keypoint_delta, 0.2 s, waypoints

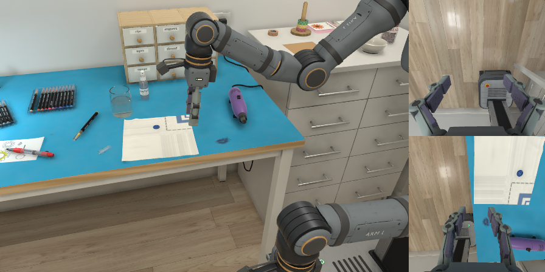R -29 484 786, -11 99 -2, -16 0 99, 50. L 158 653 352, 0 100 0, -25 0 97, 106. Camera 1367, 0 58 82, 100 -1 0

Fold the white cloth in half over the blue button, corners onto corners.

R501530501498500498498500498 L500530500500500500500500500
